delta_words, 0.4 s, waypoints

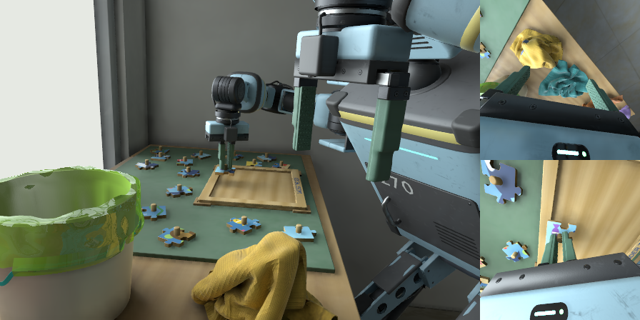R -28 280 969, -1 100 1, 95 1 32, 11. L 104 87 365, 0 100 0, 43 0 -90, 110. Base. Camera 348, 1 26 96, 100 -4 0

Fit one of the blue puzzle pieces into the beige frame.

R right 2 down 4 cw 1 tipright 1 close 11 B500500500
